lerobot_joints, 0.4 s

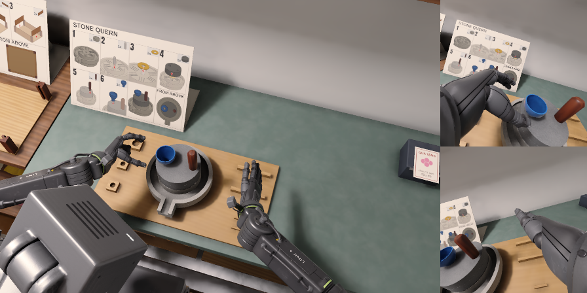R joints 27 58 -61 124 -3 -42 131, 487 -125 198, 35 74 -58, 90 -43 0, 25, tips 47 87 63, 23 120 81, 4 129 86, -15 122 82, -34 103 72. L joints 24 57 -54 119 1 -35 127, 511 144 197, 35 -75 -56, -90 -43 0, 72, tips 13 3 105, 20 -81 106, 5 -81 105, -8 -34 56, -18 -33 50. Torso joints 854. Base. Camera -14 -215 1219, 50 13 -85, 28 -96 2
{"right_j1.pos": 27.4, "right_j2.pos": 57.7, "right_j3.pos": -60.6, "right_j4.pos": 124.0, "right_j5.pos": -3.1, "right_j6.pos": -42.3, "right_j7.pos": 131.5, "right_grip.pos": 31, "right_thumb_x.pos": 46.6, "right_thumb_y.pos": 87.1, "right_thumb_z.pos": 62.6, "right_index_x.pos": 22.5, "right_index_y.pos": 120.5, "right_index_z.pos": 81.2, "right_middle_x.pos": 3.5, "right_middle_y.pos": 128.7, "right_middle_z.pos": 85.9, "right_ring_x.pos": -14.8, "right_ring_y.pos": 121.7, "right_ring_z.pos": 81.7, "right_little_x.pos": -33.9, "right_little_y.pos": 102.8, "right_little_z.pos": 72.0, "left_j1.pos": 24.5, "left_j2.pos": 57.3, "left_j3.pos": -54.3, "left_j4.pos": 118.7, "left_j5.pos": 1.3, "left_j6.pos": -35.3, "left_j7.pos": 127.2, "left_grip.pos": 89, "left_thumb_x.pos": 12.9, "left_thumb_y.pos": 3.4, "left_thumb_z.pos": 104.7, "left_index_x.pos": 20.5, "left_index_y.pos": -81.2, "left_index_z.pos": 105.7, "left_middle_x.pos": 5.4, "left_middle_y.pos": -81.4, "left_middle_z.pos": 105.4, "left_ring_x.pos": -8.2, "left_ring_y.pos": -34.1, "left_ring_z.pos": 55.6, "left_little_x.pos": -18.0, "left_little_y.pos": -32.6, "left_little_z.pos": 49.7, "t1.pos": 854.1, "forward.pos": 0.0, "left.pos": 0.0, "turn_left.pos": 0.0}

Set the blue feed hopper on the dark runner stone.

{"right_j1.pos": 28.2, "right_j2.pos": 61.6, "right_j3.pos": -60.9, "right_j4.pos": 125.0, "right_j5.pos": -2.7, "right_j6.pos": -39.7, "right_j7.pos": 133.8, "right_grip.pos": 30, "right_thumb_x.pos": 46.7, "right_thumb_y.pos": 87.0, "right_thumb_z.pos": 62.6, "right_index_x.pos": 22.5, "right_index_y.pos": 120.4, "right_index_z.pos": 81.2, "right_middle_x.pos": 3.6, "right_middle_y.pos": 128.7, "right_middle_z.pos": 85.9, "right_ring_x.pos": -14.5, "right_ring_y.pos": 120.9, "right_ring_z.pos": 82.3, "right_little_x.pos": -33.9, "right_little_y.pos": 102.8, "right_little_z.pos": 71.9, "left_j1.pos": 22.2, "left_j2.pos": 72.7, "left_j3.pos": -51.4, "left_j4.pos": 124.0, "left_j5.pos": 4.9, "left_j6.pos": -27.9, "left_j7.pos": 131.5, "left_grip.pos": 89, "left_thumb_x.pos": 13.0, "left_thumb_y.pos": 3.3, "left_thumb_z.pos": 104.7, "left_index_x.pos": 20.4, "left_index_y.pos": -81.4, "left_index_z.pos": 105.7, "left_middle_x.pos": 5.4, "left_middle_y.pos": -81.6, "left_middle_z.pos": 105.4, "left_ring_x.pos": -8.2, "left_ring_y.pos": -34.1, "left_ring_z.pos": 55.4, "left_little_x.pos": -17.8, "left_little_y.pos": -32.6, "left_little_z.pos": 49.8, "t1.pos": 853.3, "forward.pos": 0.0, "left.pos": 0.0, "turn_left.pos": 0.0}
